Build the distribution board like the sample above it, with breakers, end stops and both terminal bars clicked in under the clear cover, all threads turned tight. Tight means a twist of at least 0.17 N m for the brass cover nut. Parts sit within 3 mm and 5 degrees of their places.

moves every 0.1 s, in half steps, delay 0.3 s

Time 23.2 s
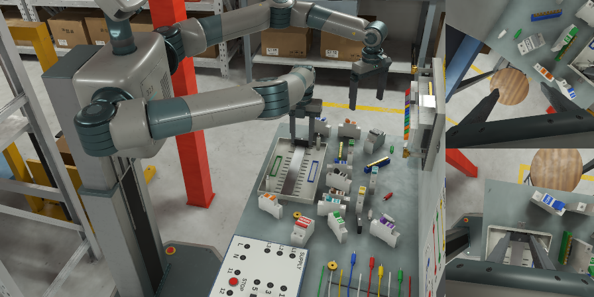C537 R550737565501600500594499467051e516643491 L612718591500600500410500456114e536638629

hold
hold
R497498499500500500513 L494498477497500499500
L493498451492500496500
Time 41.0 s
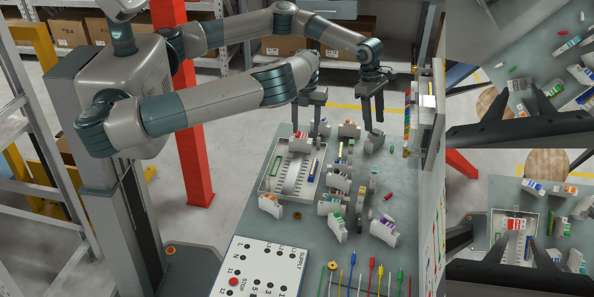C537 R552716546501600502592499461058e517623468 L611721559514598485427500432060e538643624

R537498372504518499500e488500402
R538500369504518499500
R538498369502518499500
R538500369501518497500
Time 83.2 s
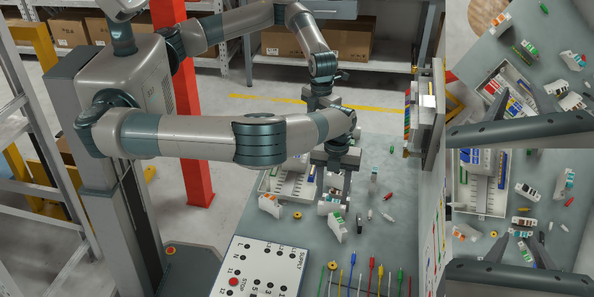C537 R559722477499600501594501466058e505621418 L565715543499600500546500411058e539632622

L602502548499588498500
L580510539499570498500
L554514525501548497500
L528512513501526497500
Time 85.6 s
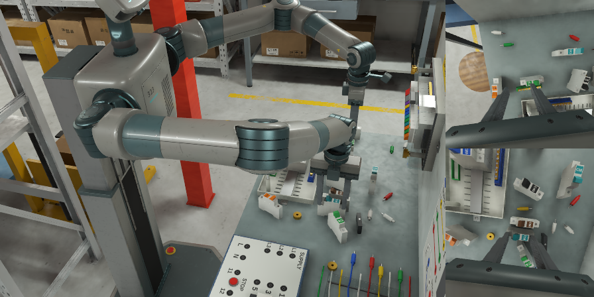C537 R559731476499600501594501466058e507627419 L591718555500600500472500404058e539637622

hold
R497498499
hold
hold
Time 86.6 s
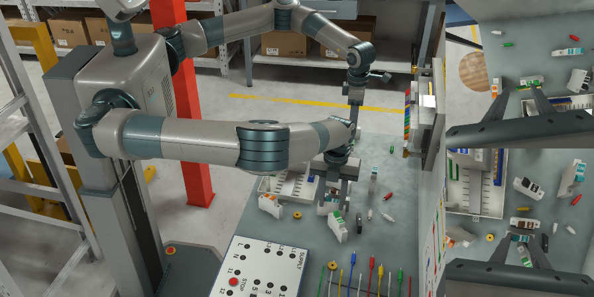C537 R559730477499600501594501465044e506625419 L591718555500600500472500404058e539637622

R476398540498498501500
R460432572e506452540
R448464599500498500500e516466558
R439488615e522478568
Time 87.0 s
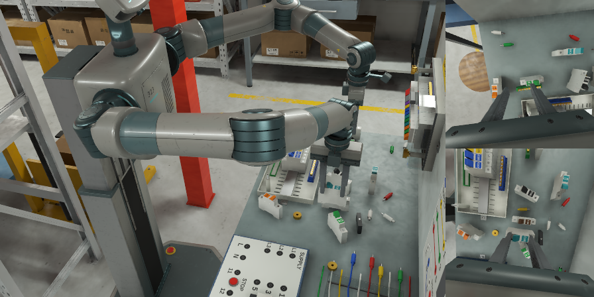C537 R558713478500600501594501465044e504616419 L591718555500600500472500404058e539637622

R437496620e524484574
R434498619500498500500
R435502617
R439516613
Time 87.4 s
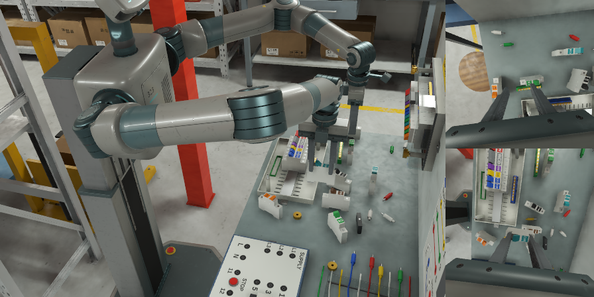C537 R550707495500600500594500466044e507610429 L591718555500600500472500404058e539637622

R446534604503498501500
R459558582
R474574558
R487570534
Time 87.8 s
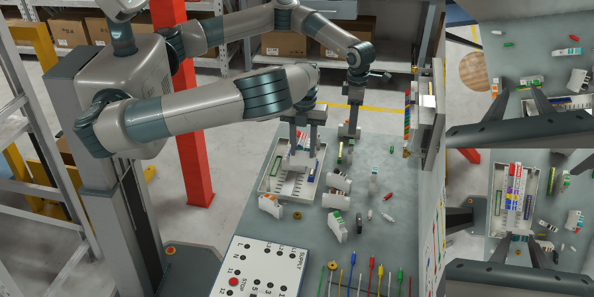C537 R540709515500600499594500467044e511609444 L591718555500600500472500404058e539637622

R493558517
R496534508
hold
hold
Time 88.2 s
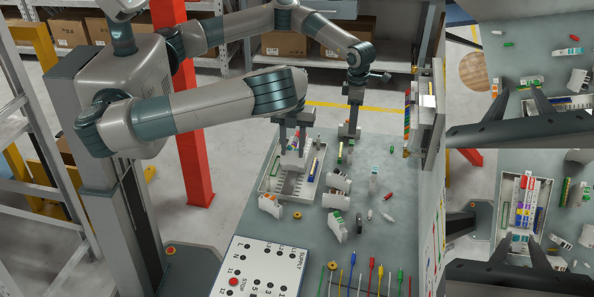C537 R536720525499600500594501467044e514616451 L591718555500600500472500404058e539637621

hold
hold
hold
R497498497
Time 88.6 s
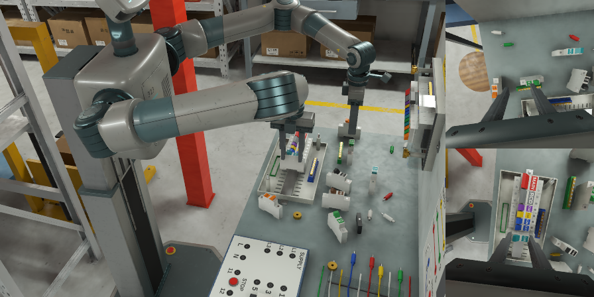C537 R536724525499600500594501467044e515618452 L591718555500600500472500404058e539637621

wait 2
R500510500499500498500
R501520502
R501528504e506518517
R501528502499500498500
R500528500
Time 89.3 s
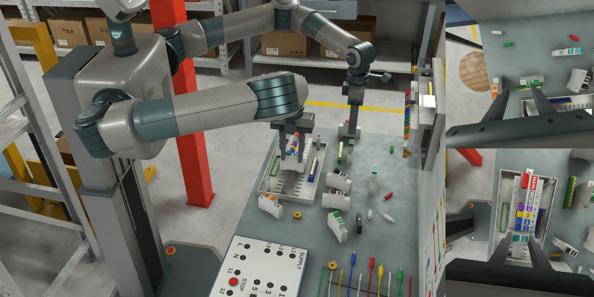C537 R536725525500600500594500467044e515619452 L591718555500600500472500404058e539637621

R497528499
R497526497
R497528497
R497530497
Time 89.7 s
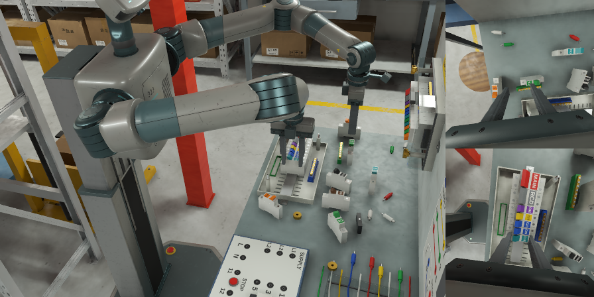C537 R537730526500600500595500467044e516621454 L591718555500600500472500404058e539637621

R497528497
R497518497
R497508497
R497500497
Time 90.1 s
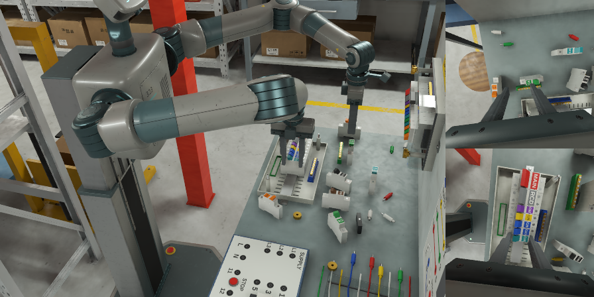C537 R537730526500600500594500467044e516622454 L591718555500600500472500404058e539637621

R497496497
hold
hold
R497494497
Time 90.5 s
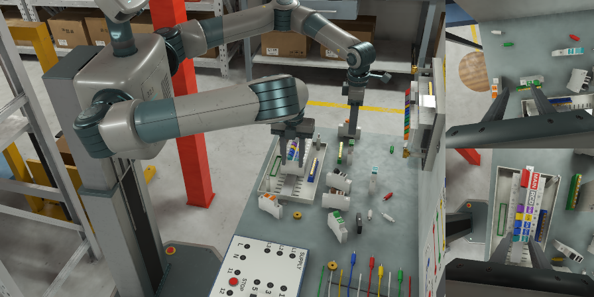C537 R537730526500600500594500467044e516621454 L591718555500600500472500404058e539637621

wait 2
L494498483
L493498469
L490498448
L489500440
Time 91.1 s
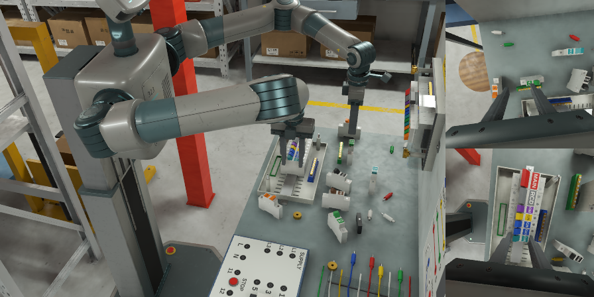C537 R537730526500600500594500467044e516621454 L591718555500600500472500404058e539637621

L490514448
L492532467e511514466
L495546485
L495552493
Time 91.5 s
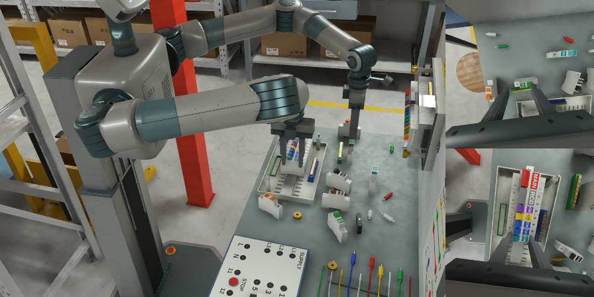C537 R537730526500600500594500467044e516621454 L590718547500600500472500404058e542637615

L497548497
L497540497
L497526499
hold
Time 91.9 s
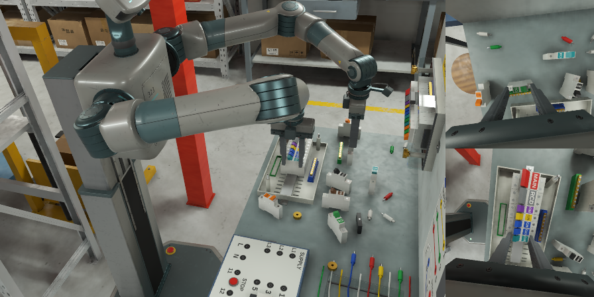C537 R537730526500600500594500467044e516621454 L590726544500600500472500404058e542641613

hold
hold
L497498497500500500473
hold
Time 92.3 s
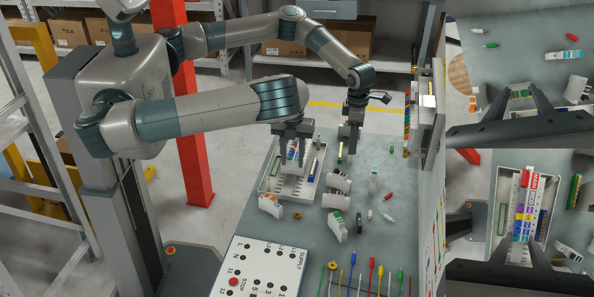C537 R537730526500600500594500467044e516621454 L590731544500600500472500404058e543643612

hold
hold
hold
hold
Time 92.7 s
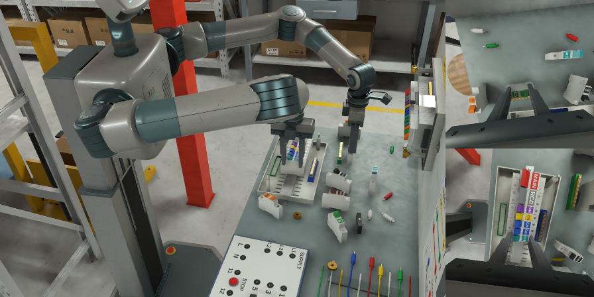C537 R537730526500600500594500467044e516621454 L590731544500600500472500404044e543643612

R497496497500500500514
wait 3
R497488497
R494470496500496500500
R485452482500478500500 L498486501
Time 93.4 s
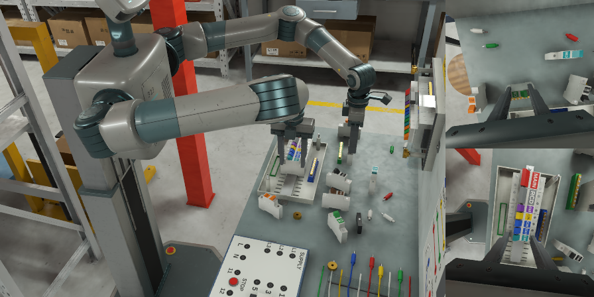C537 R537730525500600500594500467058e516621454 L590731544500600500472500404044e543643612

R471442460500448500500 L496468499
R457448439500422500500 L495436498500502500500
R448464425500406500500e477478419 L492402496500504500500
R444482420500398500500e477490417 L479382488500516500500
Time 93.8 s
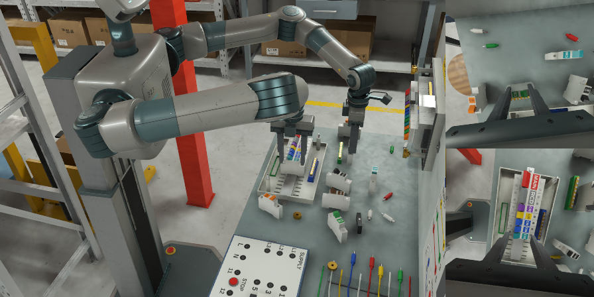C537 R536725524500600500597500474058e514617450 L590730544500600500472500404044e542642612

R443492418500394500500e476500415 L457380479500532500500
R441494419500394500500e473506414 L429400468500556500500
R441496419498394501500e471502419 L402430457500576500500
R441496419498394501500e467502418 L384460450501592502500
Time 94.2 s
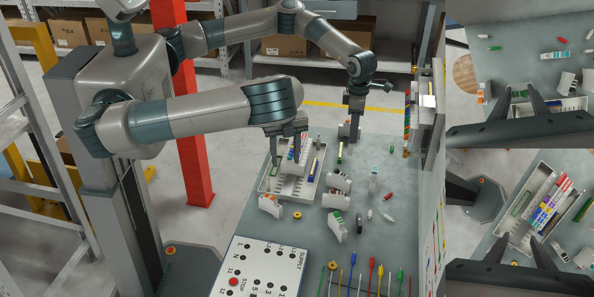C537 R528719512501600500596499528058e510614435 L588715543500600500467500406044e542633614

R443496418498394501500e464500422 L376480445501600502500
R443496418500394500500e458502419 L371492442501604502500
R443498418501394502500e456504418 L370496440501606502500
R441498419501392502500e452504419 L368500441501606502500
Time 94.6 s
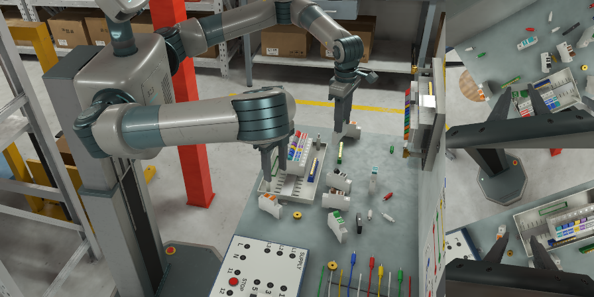C537 R518719498500600500562500579058e504614421 L572704536500600500429500429044e541628615

R441498419498392501500e451504422 L368500441501604502500
R442496421500394500500e445504424 L377516448501596502500
R445496424500396500500e442500427 L396542459499584503500
R450496433500408500500 L425570474499562503500
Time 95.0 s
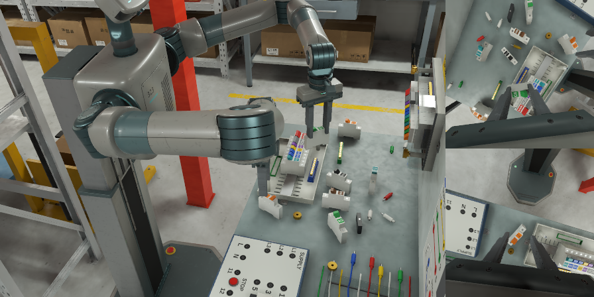C537 R509718485500600501504499600058e496614407 L551703526501600501401501484044e542627609

R460498446498426501500 L458588490499536503500
R473498465498450501500 L482586502
R485498482 L494574506
L498550507
